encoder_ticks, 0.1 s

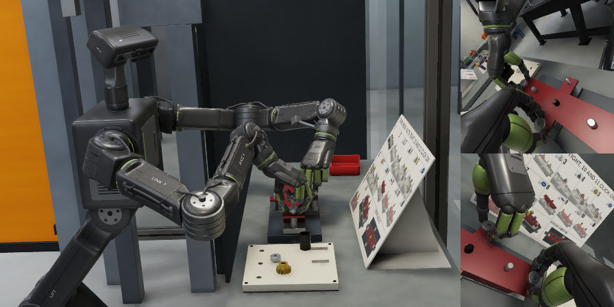R joints 70 35 -63 118 43 -102 73, 487 -118 88, 1 1 -100, 99 -11 1, 20, tips 14 28 125, 24 63 126, 6 62 125, -10 40 66, -21 39 59. L joints 82 9 -67 50 106 -93 -75, 539 7 89, 0 1 -100, 45 90 0, 20, tips 15 -30 125, 24 -65 125, 6 -65 125, -10 -40 67, -21 -39 60. Torso joints 392. Base. Camera 525 -1689 703, -12 95 -28, 99 10 -7
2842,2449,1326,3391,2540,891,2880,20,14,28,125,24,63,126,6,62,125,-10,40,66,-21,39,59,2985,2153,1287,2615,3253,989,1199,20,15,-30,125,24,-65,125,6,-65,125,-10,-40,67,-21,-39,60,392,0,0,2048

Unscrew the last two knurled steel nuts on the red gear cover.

2838,2481,1335,3392,2578,970,2770,2,17,44,120,23,55,123,6,58,123,-10,40,64,-21,39,57,2969,2203,1285,2713,3232,1065,1334,3,16,-43,120,23,-58,124,6,-58,123,-10,-40,64,-21,-39,57,392,0,0,2048
